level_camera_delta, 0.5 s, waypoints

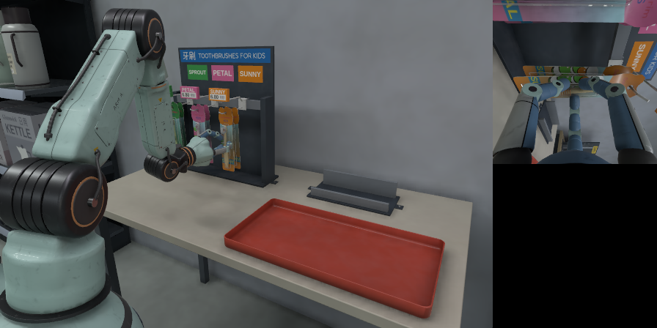R -88 317 1073, 60 0 80, 41 -86 -31, 21, tips 0 -18 146, 15 7 145, -19 11 147. Base. Camera 493, -1 34 94, 100 3 0

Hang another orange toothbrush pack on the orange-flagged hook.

R499502499500500500505t500497500i503502500m497502500
